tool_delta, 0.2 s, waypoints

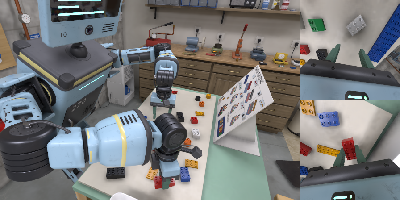R 59 508 343, 0 100 -1, 18 -1 -98, 30. L 72 508 679, -1 100 0, -99 -1 16, 59. Base. Camera 571, 1 52 85, 100 -3 0

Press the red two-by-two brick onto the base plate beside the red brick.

R490461500500500482470 L484452498501500504496 B500499500
